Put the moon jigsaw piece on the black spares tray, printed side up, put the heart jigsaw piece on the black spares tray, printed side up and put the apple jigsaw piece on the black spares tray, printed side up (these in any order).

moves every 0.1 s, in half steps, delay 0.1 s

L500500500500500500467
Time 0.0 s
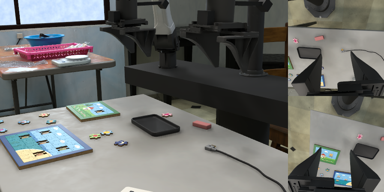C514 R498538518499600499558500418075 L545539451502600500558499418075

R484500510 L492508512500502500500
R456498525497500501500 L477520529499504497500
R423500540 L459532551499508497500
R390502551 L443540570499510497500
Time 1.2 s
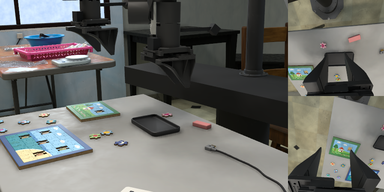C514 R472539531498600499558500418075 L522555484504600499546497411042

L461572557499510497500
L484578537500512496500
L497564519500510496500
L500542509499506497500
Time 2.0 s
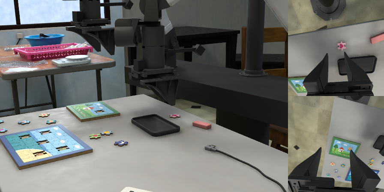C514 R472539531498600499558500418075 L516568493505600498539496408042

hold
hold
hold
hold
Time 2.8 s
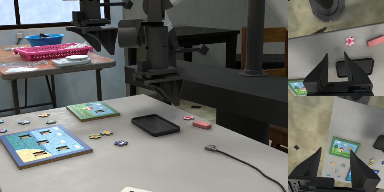C514 R472539531498600499558500418075 L520567491507600498540496408042

L548500461500496504500
L536520471501496503500
L522522482
hold
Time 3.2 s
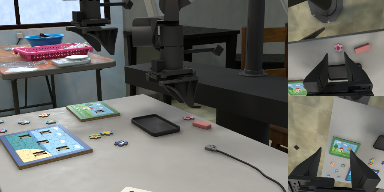C514 R472539531498600499558500418075 L527568486505600499542496409042

hold
hold
L503518495500500500500
L506538492501500498500
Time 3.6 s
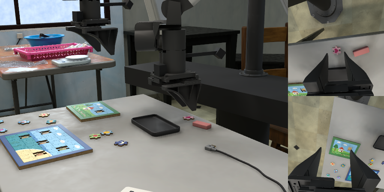C514 R472539531498600499558500418075 L528570485506600499542496410042

L505548494
L505546498
L507538499
L509528500
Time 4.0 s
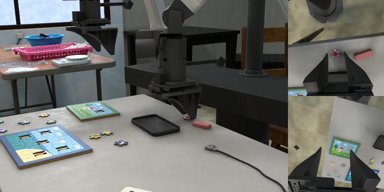C514 R472539531498600499558500418075 L528575484506600499542496410042

L507520499
L507518499500500496460
L506518501500500496460
L506518501501500498470
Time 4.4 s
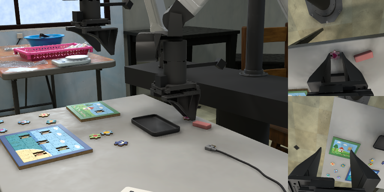C514 R472539531498600499558500418075 L528576484506600498542496409023

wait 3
L496482503502508501500
L483448503501516503500
L463434493501524503500
L437434487501532503500
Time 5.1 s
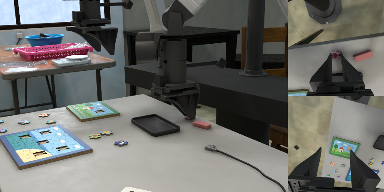C514 R472539531498600499558500418075 L529575484508600498539495408023

L414450480503538504500
L403474475503540499500
L408500470502540496500
L419514469500540496500
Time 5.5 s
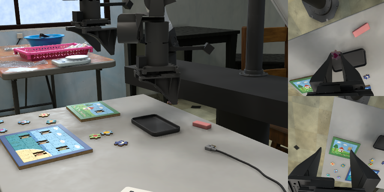C514 R472539531498600499558500418075 L516565482505600498519497402023

L435524477502540496500
L450528489501536498500
L468524493501524498500
L483516494500512500500
